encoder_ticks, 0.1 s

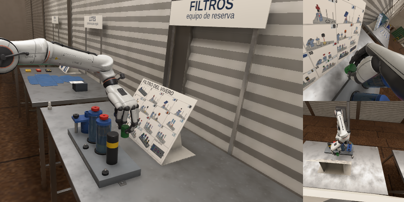R joints -21 25 79 -66 95 69, 682 94 93, 0 0 -100, 36 -93 0, 29, tips 21 39 176, 34 89 178, 9 88 178, -14 59 81, -31 58 74. Torso joints 378. Base. Camera 262 -720 507, 53 79 -29, 84 -53 9
1812,2329,2944,1295,3125,2835,29,21,39,176,34,89,178,9,88,178,-14,59,81,-31,58,74,378,0,0,2048

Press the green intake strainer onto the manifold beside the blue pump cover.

1785,2333,2871,1266,3206,2763,14,23,59,171,32,78,175,9,80,174,-15,60,80,-30,59,72,378,0,0,2048
